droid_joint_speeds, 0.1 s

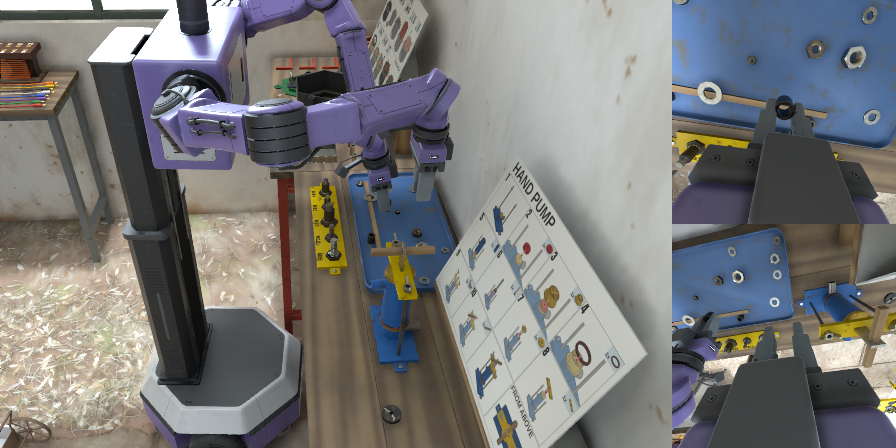R joints 118 49 63 97 -42 -100 68, 525 -243 272, 0 0 -100, 9 -100 0, 24. L joints 118 -12 37 92 -55 -43 101, 475 -30 84, 21 2 -98, 10 -100 0, 22. Torso joints 808. Base. Camera 339 -1198 931, 1 79 -62, 100 0 2

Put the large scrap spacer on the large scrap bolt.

[-0.01, 0.00, 0.00, -0.01, 0.00, 0.00, 0.00, 0.74, -0.25, -0.14, 0.69, 0.04, -0.40, -0.74, 1.02, 1.00, 0.001, 0.000, 0.000, 0.00]
